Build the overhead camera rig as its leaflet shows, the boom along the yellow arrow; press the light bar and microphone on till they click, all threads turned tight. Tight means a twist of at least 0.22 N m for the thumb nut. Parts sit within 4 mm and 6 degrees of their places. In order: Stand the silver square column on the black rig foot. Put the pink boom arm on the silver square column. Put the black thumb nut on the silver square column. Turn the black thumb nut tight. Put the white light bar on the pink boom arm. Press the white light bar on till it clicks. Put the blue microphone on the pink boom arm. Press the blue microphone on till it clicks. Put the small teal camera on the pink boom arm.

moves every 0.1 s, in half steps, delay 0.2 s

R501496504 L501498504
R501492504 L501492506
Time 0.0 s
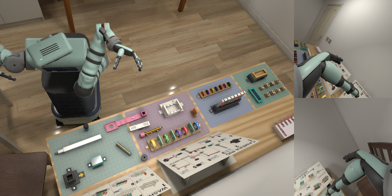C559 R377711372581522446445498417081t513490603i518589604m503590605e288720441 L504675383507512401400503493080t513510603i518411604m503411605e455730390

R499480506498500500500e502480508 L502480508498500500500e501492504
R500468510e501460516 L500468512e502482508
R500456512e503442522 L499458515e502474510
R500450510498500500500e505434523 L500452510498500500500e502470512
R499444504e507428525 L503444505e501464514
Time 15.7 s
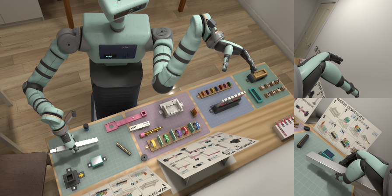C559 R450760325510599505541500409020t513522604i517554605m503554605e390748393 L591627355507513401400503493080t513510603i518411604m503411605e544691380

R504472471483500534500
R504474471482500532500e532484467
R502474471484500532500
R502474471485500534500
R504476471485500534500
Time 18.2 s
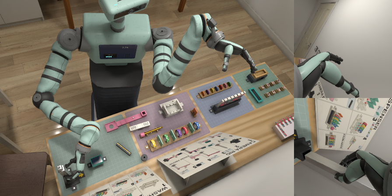C559 R448749294422550463542499409020t512522604i518554605m503554605e411733372 L592627355507513401400503493080t513510603i518411604m503411605e544691380

R500506502
R500508502
R501508504
R501506504
R500506502
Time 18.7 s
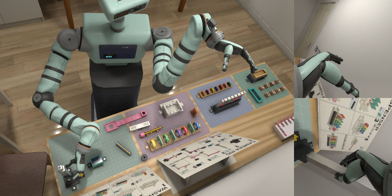C559 R448752294422550462543498410020t512522604i518554605m503554605e411734373 L592627355507513401400503493080t513510603i518411604m503411605e544691380

R500506502
R501506504
R501506504
R501506504
R500506502
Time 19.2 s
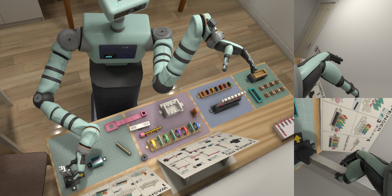C559 R448755294422550462543498410020t512522604i518554605m503554605e411735373 L592627355507513401400503493080t513510603i518411604m503411605e544691380

R500506502
R501506504e502496498
R501506504
R498506502
R500508502
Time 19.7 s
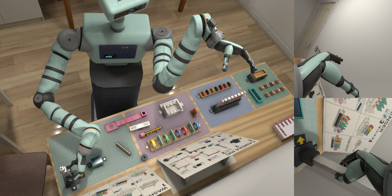C559 R448758294422550462543498410020t512522604i518554605m503554605e411735374 L592627355507513401400503493080t513510603i518411604m503411605e544691380

R500506502
R501506504
R501506504
R501506504
R500504502
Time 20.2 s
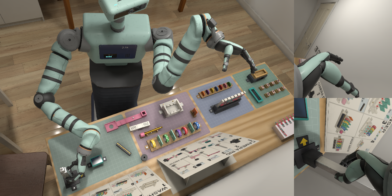C559 R448761294422550462543498410020t512522604i518554605m503554605e411736374 L592627355507513401400503493080t513510603i518411604m503411605e544691380

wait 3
Rt501509498i500492497m500498499
Rt500503499i500497499m500499499
Rt500499500i500501500m500501500
Rt500499500i500501500m500501500
Rt500498500i500502500m500502500
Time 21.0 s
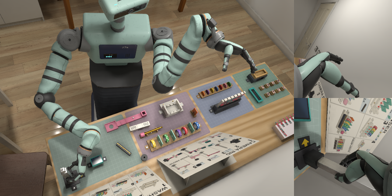C559 R448762294422550462543498410022t512520604i518555605m503555605e411737374 L592627355507513401400503493080t513510603i518411604m503411605e544691380

Rt500498500i500502500m500503500
Rt501495500i500508500m500507500
Rt501490500i500512500m500511500
Rt501492500
hold
hold
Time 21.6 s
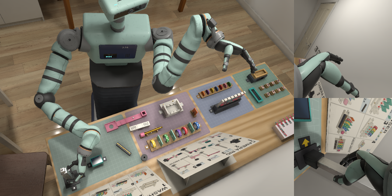C559 R448762294422550462543498410041t512512604i518566605m503566605e411737374 L592627355507513401400503493080t513510603i518411604m503411605e544691380

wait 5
R503496505
R519494512
R539492522
R559490537502498500500
R569488549506494499500e538514498
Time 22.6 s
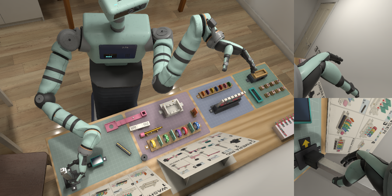C559 R451761296422550462543498410045t513510604i518568605m503568605e414738374 L591627355507513401400503493080t513510603i518411604m503411605e544691380

R574488560513488495500e535514499
R571490567521484492500e529518504
R555494568525480493500
R542494565527478492500
R533496562529478490500
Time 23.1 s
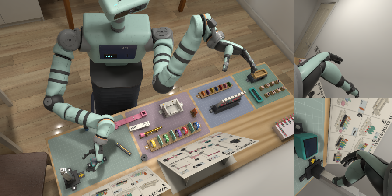C559 R470760310429558461552507415045t513510604i518568605m503568605e421743375 L592627355507513401400503493080t513510603i518411604m503411605e544691380

R531498561529478490500
R533498561529478490500
R533498561529478490500e511508504
R533496561529478492500
R533496561531478492500
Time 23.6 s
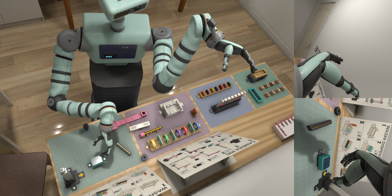C559 R480760327443574464571521432045t513510604i518568605m503568605e423748378 L592627355507513401400503493080t513510603i518411604m503411605e544691380

R533498561531478490500
R533498559529478490500
R533498561529478490500
R533498561531478490500
R535498558531476490500
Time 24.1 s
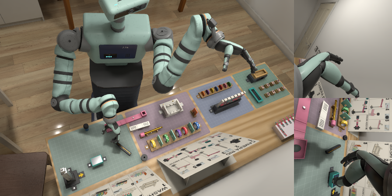C559 R490760343457587475585529456045t513510604i518568605m503568605e427750378 L592627355507513401400503493080t513510603i518411604m503411605e544691380

R536498556529476490500
R542498553529478490500
R545498548531478490500e533506503
R548500543531478490500e540508508
R551500540529476490500e544506507
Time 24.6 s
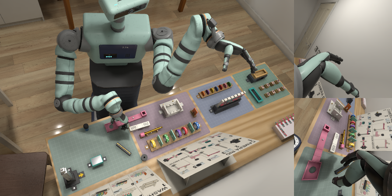C559 R501761358469595491594529484045t513510604i518568605m503568605e433750378 L592627355507513401400503493080t513510603i518411604m503411605e544691380

R555500538529476490500e544500503
R556500535529478490500e538488496
R558498535529478490500e533478491
R558500535526478488500e532476489
R556502533526478488500e535476491
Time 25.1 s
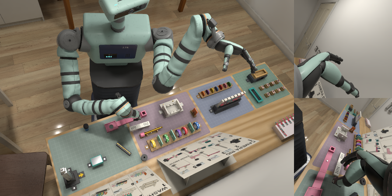C559 R516762369477597512597521513045t513510604i518568605m503568605e444747378 L592627355507513401400503493080t513510603i518411604m503411605e544691380

R556502533529478490500e540476496
R554504532527480490500e548486506
R549510531522482489500
R534522528517486492500
R521528520511490496500
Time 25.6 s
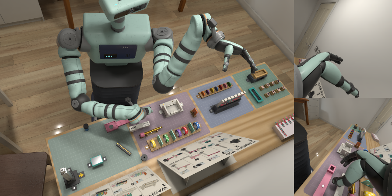C559 R532763379481593532593506536045t513510604i518568605m503568605e456743378 L592627355507513401400503493080t513510603i518411604m503411605e544691380

R509520512505496497500
hold
hold
hold
hold
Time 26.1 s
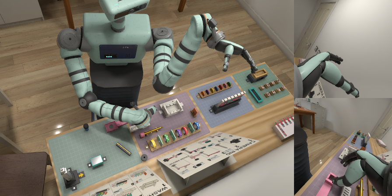C559 R537768382482591538591500542045t513510604i518568605m503568605e459745381 L592627355507513401400503493080t513510603i518411604m503411605e544691380

hold
R496496501
hold
R496498501
hold
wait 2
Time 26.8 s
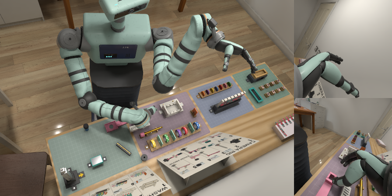C559 R536768382482591538591500542045t513510604i518568605m503568605e459745381 L592627355507513401400503493080t513510603i518411604m503411605e544691380

R495520507
R494546511
R493558514502498498500
R493558514
R493548514
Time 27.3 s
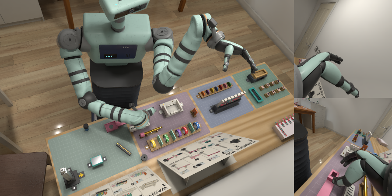C559 R535777384482591539591500542045t513510604i518568605m503568605e458750384 L592627355507513401400503493080t513510603i518411604m503411605e544691380

R494534509
R497516505
R498504502
hold
hold
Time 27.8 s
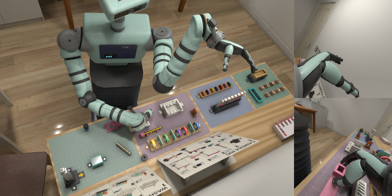C559 R535785386482591539590499543045t513510604i518568605m503568605e457754387 L592627355507513401400503493080t513510603i518411604m503411605e544691380

Rt500503500i500497500m500497500
Rt500506500i500495500m500495500
Ri500495500
Rt500505500i500495500m500495500
Rt500504500i500495500m500495500
Rt500504500i500495500m500495500
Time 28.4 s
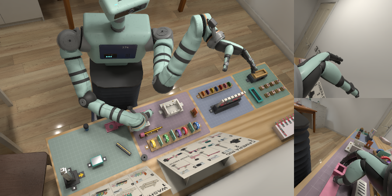C559 R535785386482591539590499543035t513516604i518563605m503563605e457754387 L592627355507513401400503493080t513510603i518411604m503411605e544691380

Ri500495500m500495500
Rt500504500i500494500m500495500
Ri500497499m500499499
Rt501513497i500493498m500497498
Rt502521494i499489496m500495498
Rt502522493i499488496m501494498
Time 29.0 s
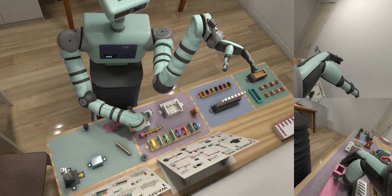C559 R535785385482591539590499543026t513519604i518557605m503558605e457754387 L592627355507513401400503493080t513510603i518411604m503411605e544691380

Rt502522494i499486496m501492498
Rt502521494
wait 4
R498492502
R498476502
R496458501500502500500
R491438496500508500500
R485424489500514500500
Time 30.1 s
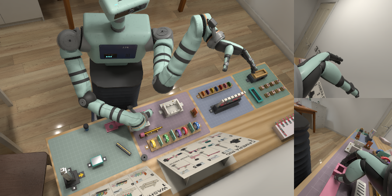C559 R535782386483591539591499542025t512520604i517557605m504558605e456753386 L592627355507513401400503493080t513510603i518411604m503411605e544691380

R475428477500522502500e460474465
R464438467500530502500e440468457
R460456465502536500500e429472464
R460468465502536500500
R460474465502536502500
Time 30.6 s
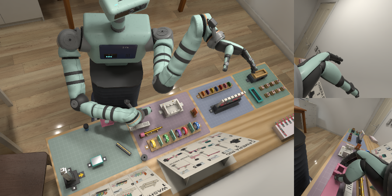C559 R529765379491591541597500523025t512520604i517557605m504558605e442746376 L592627355507513401400503493080t513510603i518411604m503411605e544691380

R462474465502536502500
R462474465500536502500
R462474465500536502500
R462474465500536500500t504522493
R462474465502536500500
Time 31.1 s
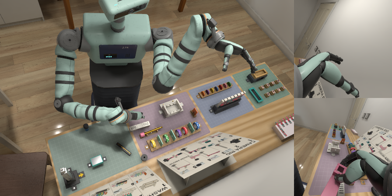C559 R519759369505590543599500488025t512520604i517557605m504558605e427744375 L592627355507512401400503493080t513510603i518411604m503411605e544691380

R460474465502536502500
R460474465500536502500e462492504
R462474465500536502500
R464474467500536502500
R462474467500536502500
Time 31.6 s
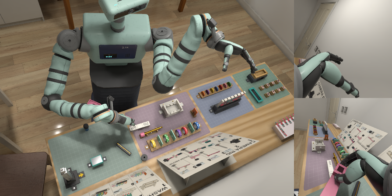C559 R508752359520590539589500454025t512520604i517557605m504557605e415742376 L592627355507513401400503493080t513510603i518411604m503411605e544691380

R465476469500534500500
R480484482500520500500
R493492497
hold
R500496502502500502500
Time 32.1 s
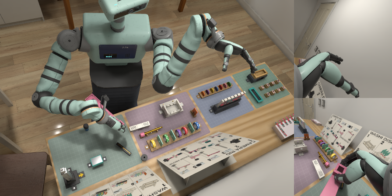C559 R501747351530590533574500433025t512520604i517557605m504557605e407739376 L591627355507512401400503493080t513510603i518411604m503411605e544691380

hold
hold
hold
hold
R503498504
hold
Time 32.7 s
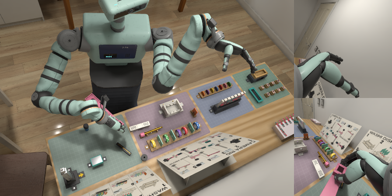C559 R501747351529590533574501433025t512520604i517557605m504557605e408738376 L592627355507513401400503493080t513510603i518411604m503411605e544691380

hold
Rt505522493i500487496m499493497
hold
hold
R485486487500516500500
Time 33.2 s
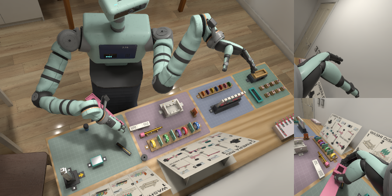C559 R501748351529590533574501433025t514520605i518557605m503557605e408739376 L592627355507513401400503493080t513510603i518411604m503411605e544691380

R468476472500532500500
R463472469500536502500
R462472467500536502500e478484503
R462474467500536500500e480486502
R464474467502536502500t502523493m501494499
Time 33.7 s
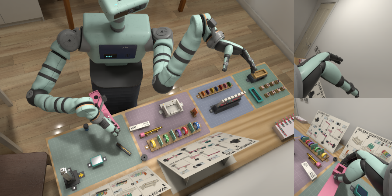C559 R494743344537590525554501416025t514519605i518557605m503557604e402735377 L591627355507512401400503493080t513510603i518411604m503411605e544691380

R465474469502536502500
R465472469500538502500
R465472469500538502500
R465472469500536500500
R464474467500536500500
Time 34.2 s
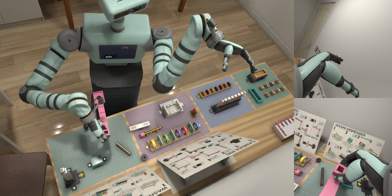C559 R484736334543590512521502402025t513520605i518557605m503557605e396727377 L591627355507513401400503493080t513510603i518411604m503411605e544691380

R464474467500536502500
R465474469502536502500
R465472469500536500500e503480493
R467472468500536502500
R467472468500538502500
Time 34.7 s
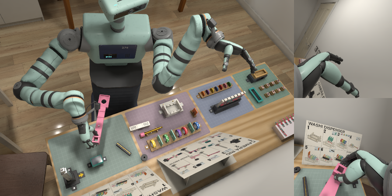C559 R474730324544590497487503401025t513520605i518557605m503557605e394720376 L591627355507513401400503493080t513510603i518411604m503411605e544691380

R465474469500538500500
R467474468502536500500
R467472468502536502500
R467472468500536502500
R467472468500536500500
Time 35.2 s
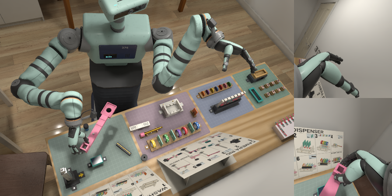C559 R464723313540590483454504412025t513520605i518557605m503557605e396712374 L591627355507513401400503493080t513510603i518411604m503411605e544691380

R467472468500536500500
R467472468500536502500
R467474468500538502500
R467474468500538500500
R467476470500536500500
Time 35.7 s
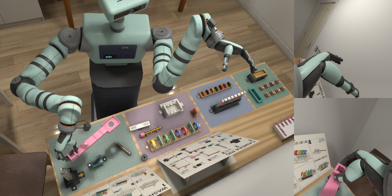C559 R454717303531590470426504433025t513520605i518557605m503557605e400704371 L591627355507513401400503493080t513510603i518411604m503411605e544691380

R472484471500532500500
R477496476500528500500
R482514483500520500500
R490526492500512500500
R496518499
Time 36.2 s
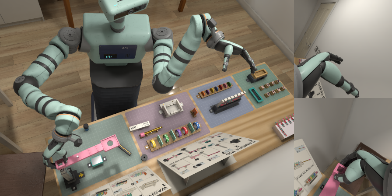C559 R446716295522590463410504456025t513520605i518557605m503557605e405700369 L592627355507513401400503493080t513510603i518411604m503411605e544691380

hold
hold
hold
R501496504
R501498504
R502500502
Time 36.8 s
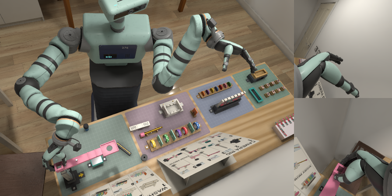C559 R445719295521590463409504458025t513520605i518557605m503557605e405701369 L591627355507512401400503493080t513510603i518411604m503411605e544691380

R502504502502500500500
R502506502504500501500
R502506502
R502506502
R500506502
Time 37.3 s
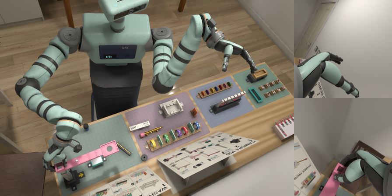C559 R446721294520591465409504458025t513520605i518557605m503557605e406702368 L591627355507513401400503493080t513510603i518411604m503411605e544691380

R501506504
R501506504
R501506504
R501506504
R501506504
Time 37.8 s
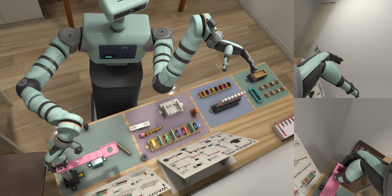C559 R446724294520591465409504458025t513520605i518557605m503557605e405704368 L591627355507513401400503493080t513510603i518411604m503411605e544691380

R501506504
R501506504
R501506504
R500506502
R500506502
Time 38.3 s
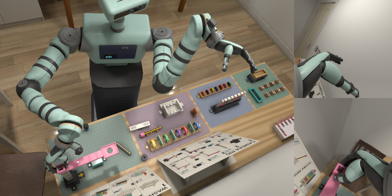C559 R446727294520591465409504458025t513520605i518557605m503557605e405705369 L591627355507513401400503493080t513510603i518411604m503411605e544691380

R501506504
R501506504
R501506504
R501506504
R501506504
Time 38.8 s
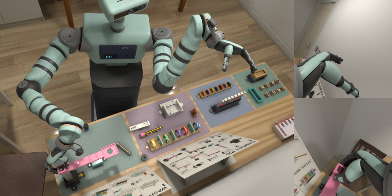C559 R446729294520591465409504458025t513520605i518557605m503557605e405707369 L591627355507513401400503493080t513510603i518411604m503411605e544691380

R500506502
R500506502
R501506504
R501506504
R501504504
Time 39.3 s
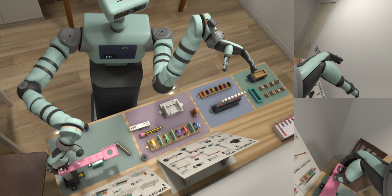C559 R446732294520591465409504458025t513520605i518557605m503557605e405708369 L591627355507513401400503493080t513510603i518411604m503411605e544691380

R501500504
hold
hold
R500500502t503517495i499491498m500495498
Rt501506499i500497500m500498500
Rt500499500i500501500m500501500
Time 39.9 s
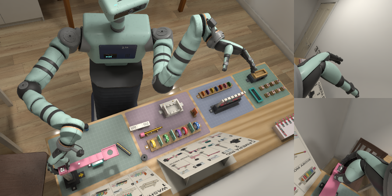C559 R446734294520591464409504458025t513520605i518557605m503557605e404709369 L592627355507512401400503493080t513510603i518411604m503411605e544691380

Rt500499500i500501500m500501500
Rt500499500i500502500m500502500
Rt500498500i500502500m500503500
Rt500495500i500505500m500506500
Rt500489500i500510500m500510500
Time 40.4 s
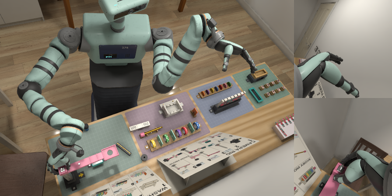C559 R446734294521591465409504458030t513517605i518559606m503559605e404709369 L592627355507513401400503493080t513510603i518411604m503411605e544691380

Ri500511500m500510500
Rt500494500
Rt500499500
Rm500501500
hold
